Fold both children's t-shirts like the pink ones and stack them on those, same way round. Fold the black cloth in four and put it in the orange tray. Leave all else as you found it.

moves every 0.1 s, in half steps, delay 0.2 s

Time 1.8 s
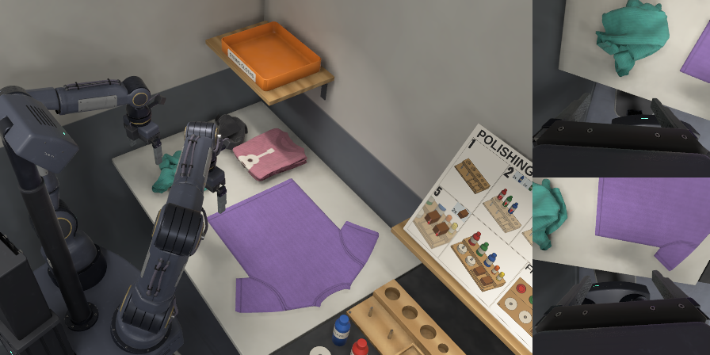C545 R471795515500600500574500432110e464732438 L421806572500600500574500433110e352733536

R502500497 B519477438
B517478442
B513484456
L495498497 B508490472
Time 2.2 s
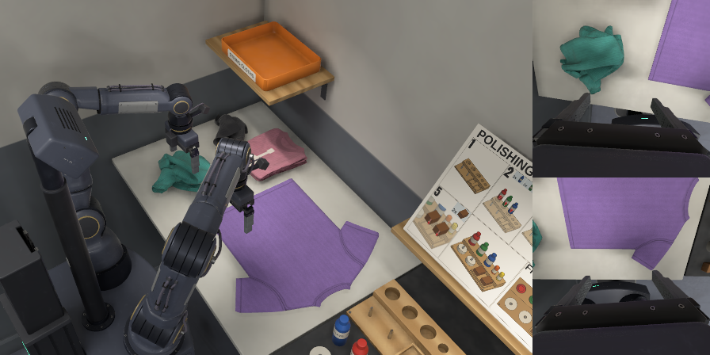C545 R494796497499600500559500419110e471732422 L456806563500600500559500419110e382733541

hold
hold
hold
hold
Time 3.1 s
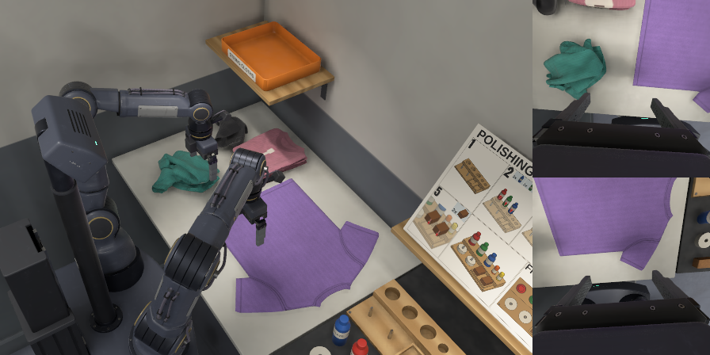C545 R498795492499600500555500416110e472732418 L464806559500600500555500417110e389733541

R496536479501464498500 L506528487503536499500
R496536479499464497485 L506528487503536499486
R496534479498466499500 L505526489503534499500
R498536479500466500495 L505528489500534500495
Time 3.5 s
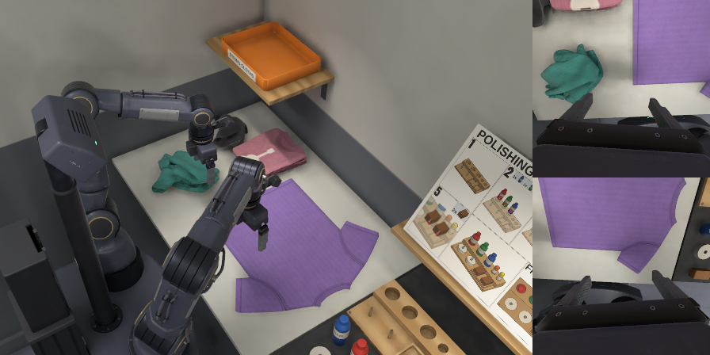C545 R498801489500600500569500427106e472732416 L465810558500600500540500408100e390733542

R496536479501464498500 L506528487500536500500
R497534477499464497495 L506526487503536499495
R496534479499466497500 L505526489503534499500
R498536479501466498495 L505526489501534498495
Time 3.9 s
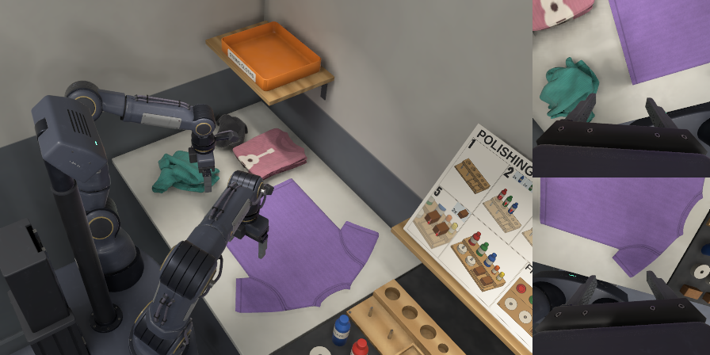C545 R498809485501600500585499447090e471732413 L466816556500600501515501401090e393733543

R498536479500464500500 L505528489500534500500
R496534479498466499495 L503526488502534501495
R496534479499466497500 L505526489503536499500
R496536479501466498495 L505526489501536498495
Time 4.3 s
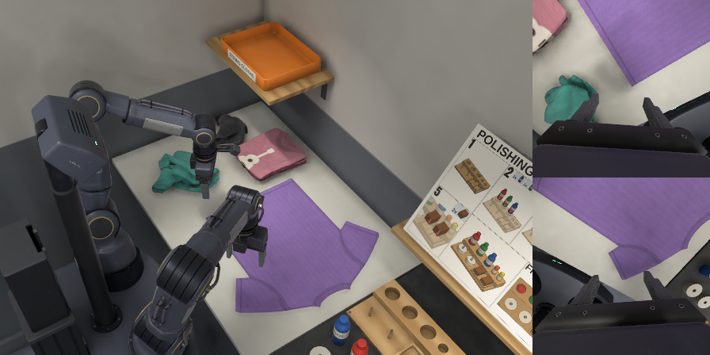C545 R497816481502600500596498471080e470732411 L467822553501600502489502401080e395734544

R496536479501464498500 L505528489500536500500
R497534481501464498495 L505526489502534501495
R498534479501466498500 L506528487503534499500
R496536479498466499495 L506528487501536498495
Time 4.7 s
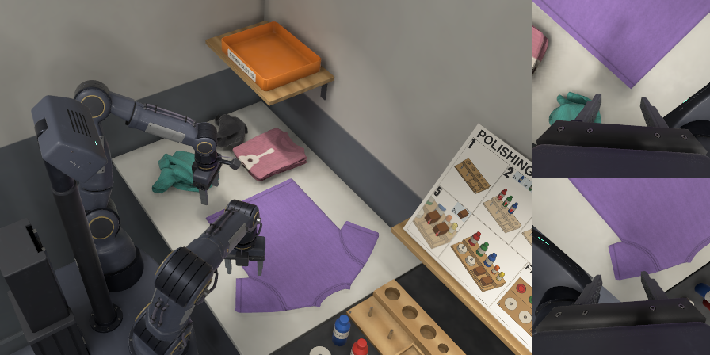C545 R497824476503600501600497497070e469732410 L469828551502600502463503407070e398734545

R496536479498466499500 L505526489501534498500
R498536479499464497495 L504526491501534498495
R498534479501464498500 L505526489502536501500
R496536479501464498495 L506528487502536501495
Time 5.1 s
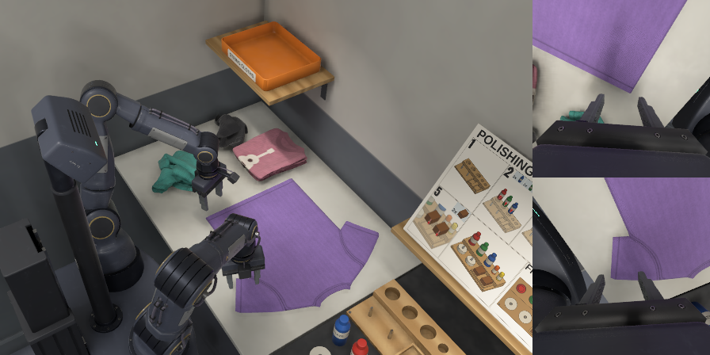C545 R496832472504600501597496523060e469732410 L470834549503600503441504419060e401735547

R496536479501466498500 L506528487501534498500
R497532481500468500500 L502524490501532498500
R497518488498480499500 L501514494500520500500
R498506495
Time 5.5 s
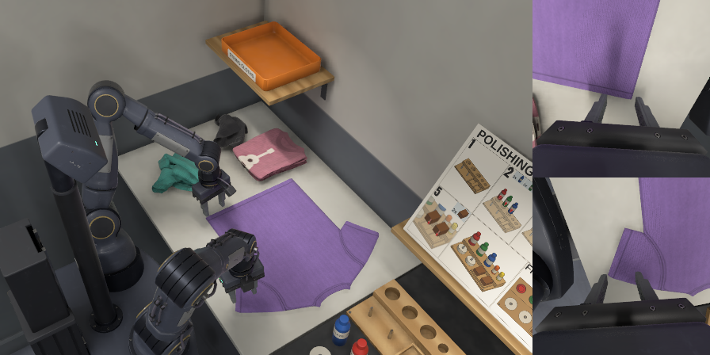C545 R496840468504600503588495548050e470733410 L472841546504600503422505438050e405737549

hold
hold
hold
hold
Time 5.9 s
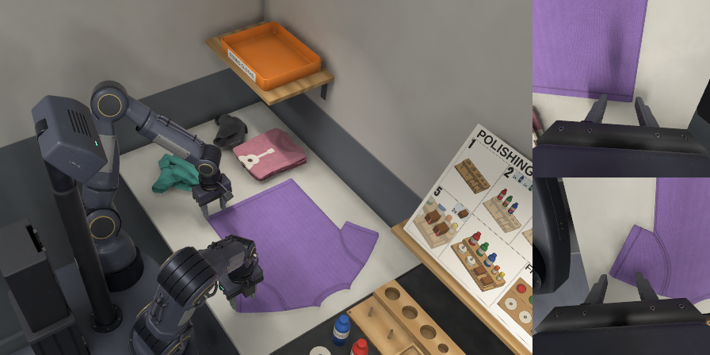C545 R496843466504600503583495555050e471733410 L472843546504600502417505445050e407737549

R498498499 L498498499
hold
R498498499
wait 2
R496508498 L496508498
R494518499 L497518497
R492520499 L497520497
R495518498 L497518497
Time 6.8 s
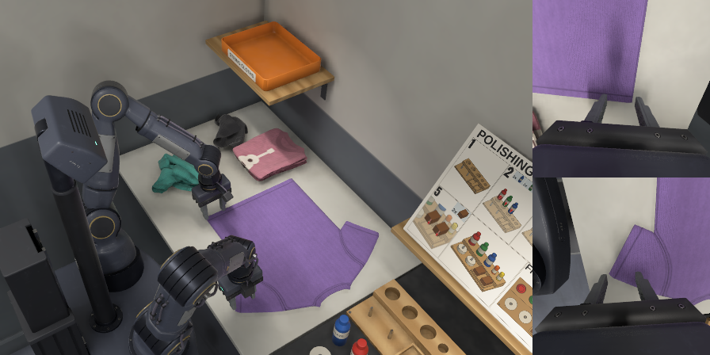C545 R496844466504600503583495555050e471733411 L472844546504600502417505445050e407737549

R495516498 L498516499
R496514498 L498514499
R498512499 L498512499
R498510499 L498510499
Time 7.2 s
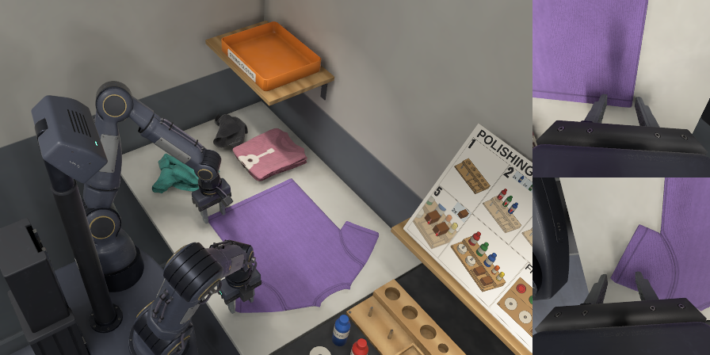C545 R495848466504600503583495555050e474733414 L471848545504600502417505445050e410738551

R498508499 L498508499
R498506499 L498504499
L498502499
hold
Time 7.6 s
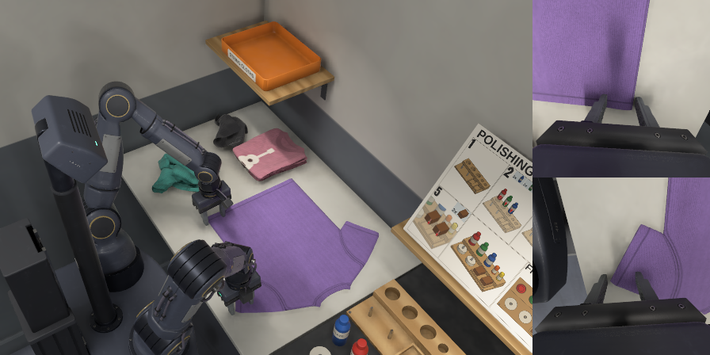C545 R495850466504600503583495555050e475733415 L471850545504600502417505445050e411739551

hold
R498502499500500500493 L498502499501500498493
hold
hold
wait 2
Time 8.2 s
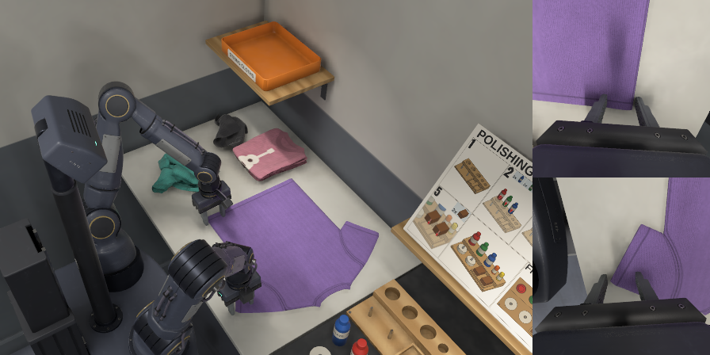C545 R495850466504600502583495555050e475733415 L471850545504600503417505445048e411739551

R500502500501500498500
hold
hold
hold
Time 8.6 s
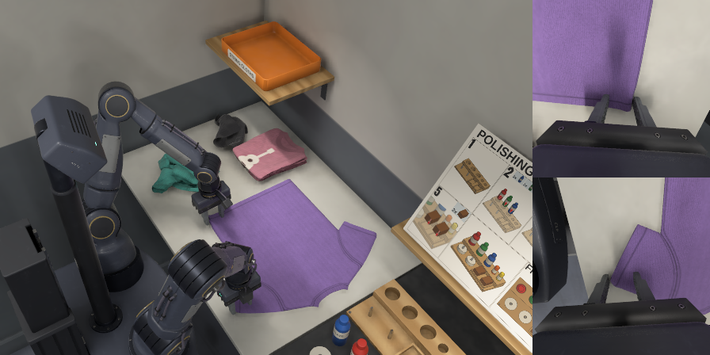C545 R494850466504600503583495555043e475733415 L471850545504600503417505445043e411739551

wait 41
R502502501501500498493 L502502501500500500493
R504502502 L504502502
R505502502500500500490 L505502504501500498490
R507502503501500498490 L505502504501500498490
R505500502501500498490 L505502504500500500490
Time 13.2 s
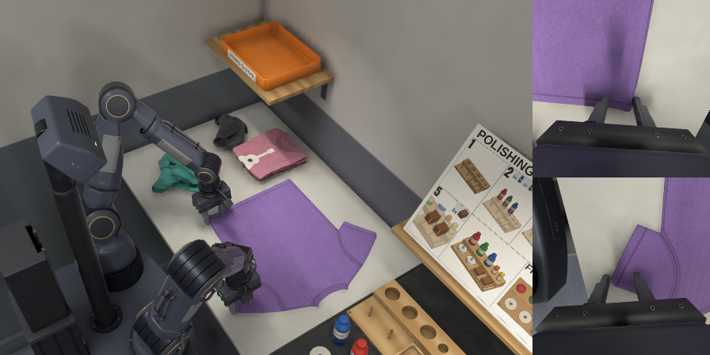C545 R494850466504600503583495555039e475733415 L472850545504600502417505445038e411739551

R504500502 L503502503
R505502502500500500491 L503502503500500500490
R505502502 L504502502
R504502502500500500495 L504502502500500500495
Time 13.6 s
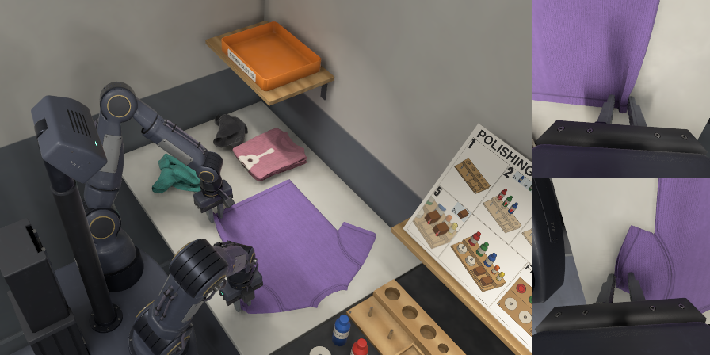C545 R496850467504600503583495555023e476733416 L473850546504600503417505445023e412739551

R504502502 L505502502
R502502501500500500495 L503502503500502500495
R504502502 L503502503
R504502502 L503502503
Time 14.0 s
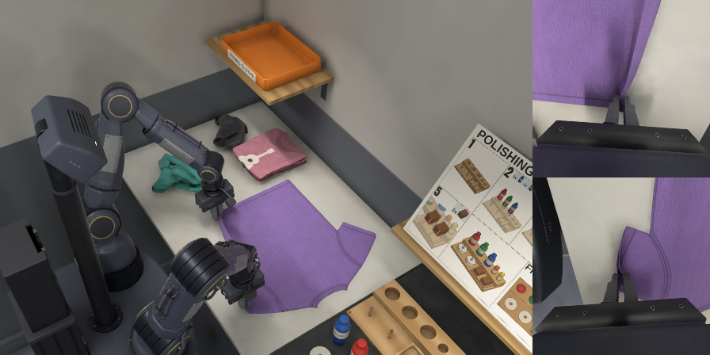C545 R497850468505600503583494555004e477733417 L474850547505600503417506445004e413740552

R504502502 L503502503
R504502502 L504502502
hold
hold
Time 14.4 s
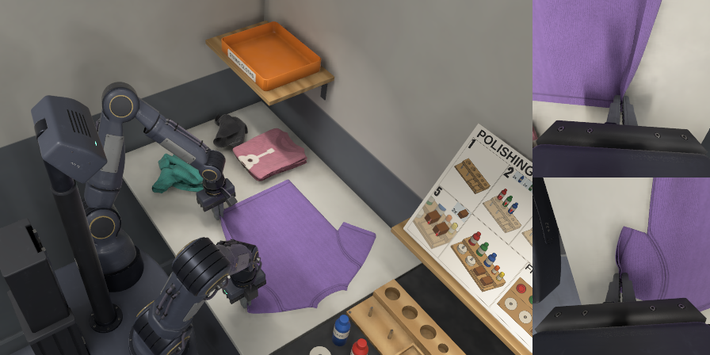C545 R498850468505600503583494555003e477733417 L475850547505600503416506445004e413740552

R498502499
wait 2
R500492500499500502500 L498500499498500504500
R500482500498500505500 L498496499497500507500
R501474503496500505500 L500494500494500508500
R503470503496500505500 L500492500495500507500
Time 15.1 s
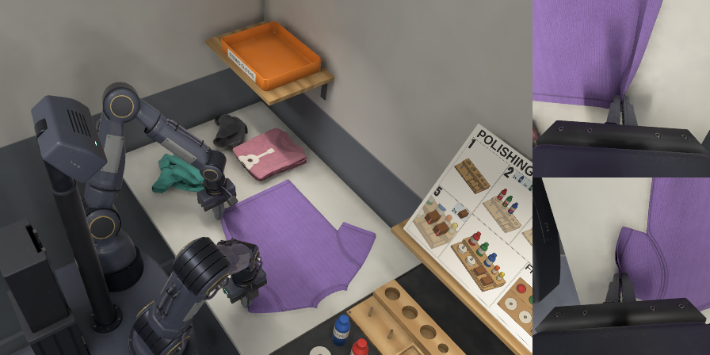C545 R499849469504600503583495555003e477733417 L475850548504600502416505445004e414740552

R507466505495500507500 L499490502494500508500
R512464507497500507500 L502488501494500508500
R517462512495500507500 L504488502493500510500
R520462513495500507500 L504486502493500510500
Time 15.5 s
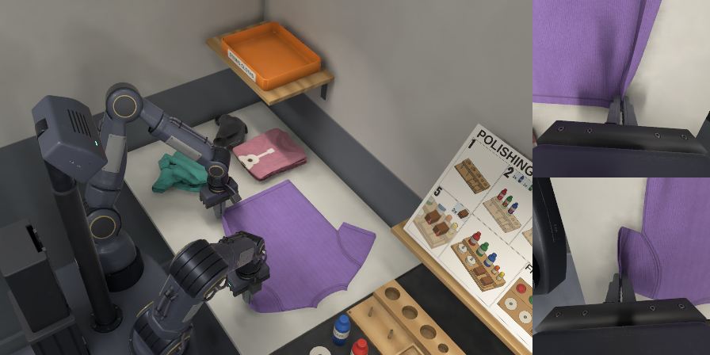C545 R500843469500600500583500555003e476733415 L475848548498600499416498445004e415741553

R525462518494500508500 L505486504493500512500
R531462520494500508500 L505488504493500512500
R537466525494500508500 L507488505492500514500
R543468527494500508500 L508486506492500514500
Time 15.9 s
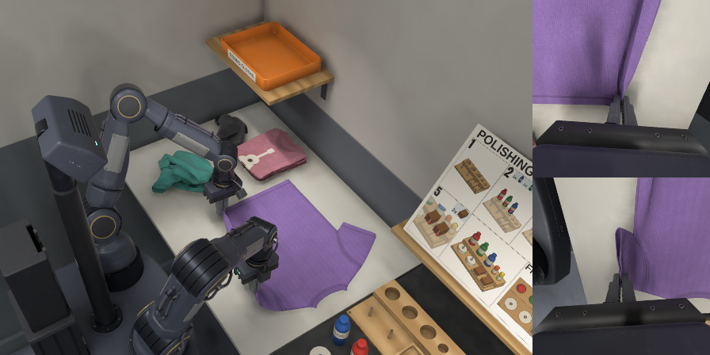C545 R504835473495600497583506555003e477733417 L477845549490599494417488445004e418743555

R547470532494500508500 L510486507490500513500
R551472533493500510500 L508488506490500513500
R554478537493500510500 L510490507490500513500
R556484537494500508500 L512492507491500516500
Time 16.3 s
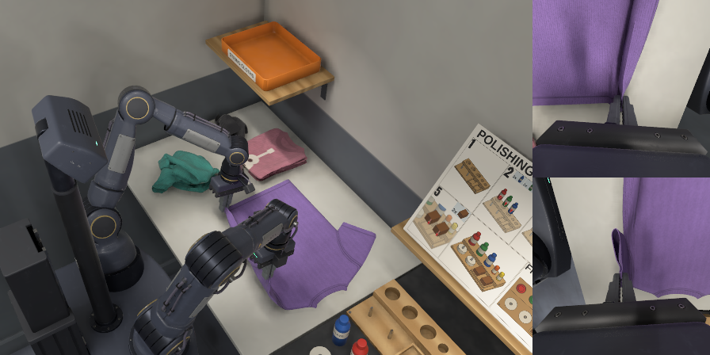C545 R514828479488599492583514555003e483735423 L479843550481597487419477447004e422746557

R557490538494500508500 L512492507491500516500
R557496538493500510500 L512494507492500514500
R555504535493500510500 L509496508492500514500
R551510533494500508500 L509498508492500514500
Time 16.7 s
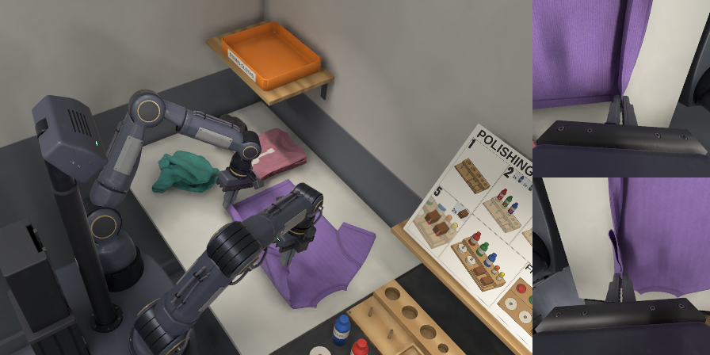C545 R526824487481597488581523554003e493741434 L481841552470593480422464449004e429751559

R547514532494502508500 L508500506490500513500
R544518530494500508500 L507500505490500513500
R539524526494500508500 L507502505492500514500
R532528521495500507500 L507504503493500512500
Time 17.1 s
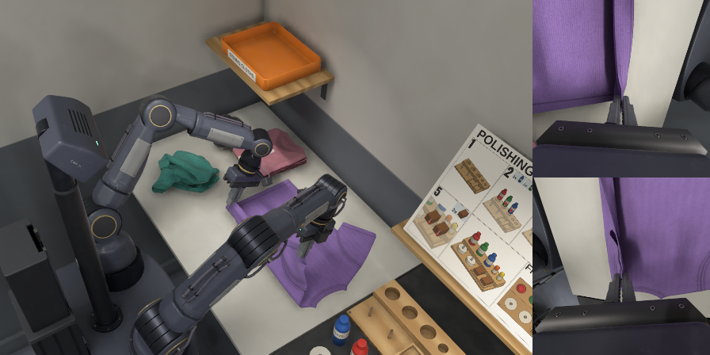C545 R539827495473595483579532552003e506753449 L484841554460588474427452452003e437758561

R527530518495500507500 L505506502493500512500
R524530515495500507500 L503506503493500512500
R519530512495500507500 L502506501493500510500
R514530508495500507500 L502506501493500510500
